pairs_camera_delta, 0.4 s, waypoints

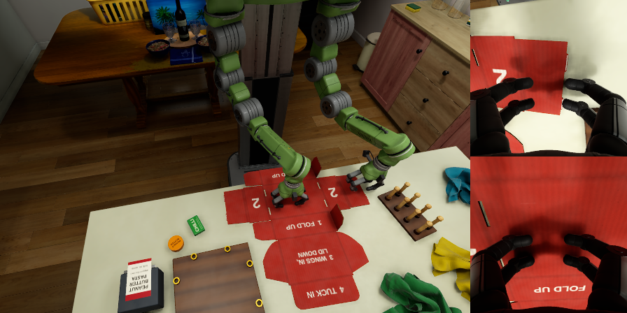R 216 188 1022, 5 62 78, 99 -13 4, 44, tips 19 -30 130, 18 30 131, -18 30 131, -18 -31 130. L 513 125 1030, -15 62 77, 98 -1 20, 44, tips 18 30 130, 18 -30 130, -18 -30 130, -18 30 131. Base. Camera 929, -3 -61 -79

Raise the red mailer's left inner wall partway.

R: position x=-2 y=+9 z=+19 rotation rx=+1.0 ry=+0.4 rz=-0.4 grip=+6 thumb thumb_x=+0 thumb_y=-3 thumb_z=+4 index index_x=+0 index_y=+3 index_z=+2 middle middle_x=+0 middle_y=+0 middle_z=+0 ring ring_x=+0 ring_y=-2 ring_z=+5 | L: position x=+0 y=+7 z=+6 rotation rx=+0.1 ry=+0.0 rz=+0.0 thumb thumb_x=+0 thumb_y=+0 thumb_z=+1 index index_x=+0 index_y=+0 index_z=+0 middle middle_x=+0 middle_y=+0 middle_z=+0 ring ring_x=+0 ring_y=+0 ring_z=+0 | base forward=+0 left=+0 turn_left=+0.0
